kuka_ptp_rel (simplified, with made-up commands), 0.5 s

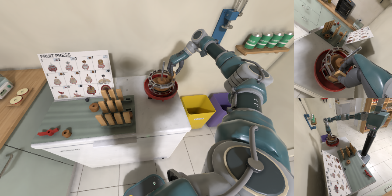R joints 72 65 -66 54 117 -87 -80, 549 -449 172, -2 3 -100, 37 93 2, 10, tips 15 32 125, 23 57 126, 6 57 126, -10 40 62, -21 38 54. Torso joints 748. Base. Camera 122 -41 614, 56 -29 -77, -46 -89 0

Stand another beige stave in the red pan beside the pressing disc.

GRIP(28.6)
SET_thumb({thumb_x 0.1, thumb_y -9.3, thumb_z 0.3})
SET_index({index_x 0.1, index_y 11.3, index_z 0.1})
SET_middle({middle_x 0.1, middle_y 10.2, middle_z 0.2})
SET_ring({ring_x 0.2, ring_y -0.1, ring_z 1.7})
SET_little({little_x -0.6, little_y -0.1, little_z 1.5})
